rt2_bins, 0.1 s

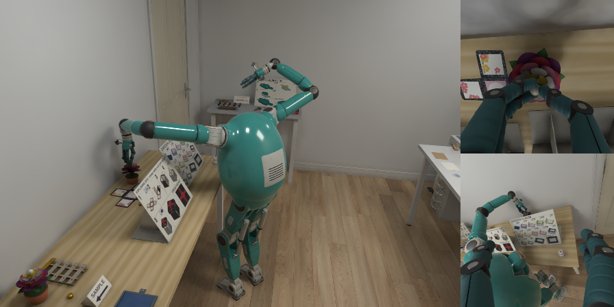R 273 -235 553, 43 76 -50, 66 -63 -40, 126, tips 0 -75 146, 12 74 147, -12 74 147. L 503 491 143, -1 -1 -100, 49 -87 0, 3, tips 0 10 144, 12 -8 145, -12 -12 147. Base. Camera -1273 1341 1068, 66 -63 -42, -68 -73 1

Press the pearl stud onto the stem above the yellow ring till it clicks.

0 128 128 128 128 128 128 0 128 128 128 128 128 128 128 128 128 127 128 128 128 128 128 255 128 134 132 128 124 130 128 123 131 128 128 128
